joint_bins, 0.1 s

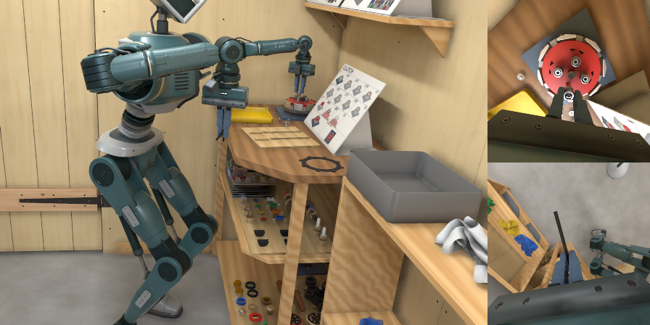R joints 126 74 -110 112 -75 101 -60, 382 -356 1027, 0 0 -100, -99 -13 0, 4. L joints 82 81 -69 66 -96 101 -126, 397 628 961, 0 0 -100, 94 -35 0, 18. Torso joints 342. Base. Camera 758 -1472 1388, -25 90 -35, 95 30 7

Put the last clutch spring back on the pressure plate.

128 128 128 128 128 128 128 1 126 128 127 128 129 126 128 0 128 128 128 128
